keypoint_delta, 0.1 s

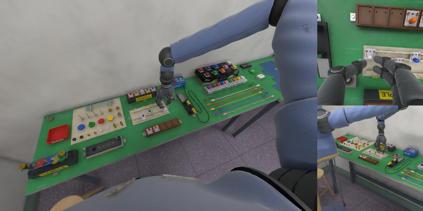R 42 658 519, 0 100 0, -93 -1 -36, 16, tips 0 -20 177, 15 19 178, -15 18 178. Base. Head -5 52. Camera 730, 0 79 61, 100 0 0

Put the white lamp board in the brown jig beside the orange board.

R500506501504501504496501501t500500500i500500500m500500500 B500500500
